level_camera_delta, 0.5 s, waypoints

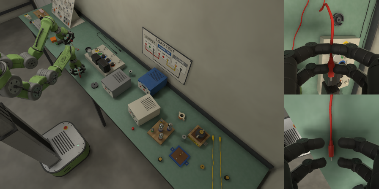R -545 1212 1036, 0 100 0, 91 0 41, 18, tips 19 -17 130, 18 17 130, -18 17 130, -18 -17 131. L -592 1010 1222, 28 89 35, 61 -45 66, 0, tips 19 5 129, 18 -7 129, -18 -10 129, -18 10 129. Base. Camera 1245, 0 83 56, 100 0 0

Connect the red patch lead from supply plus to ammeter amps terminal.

R499538504499502500501t500500500i500500500m500500500r500499500 L500500500500500500500t500478481i500532469m500532472r500468472 B500500500
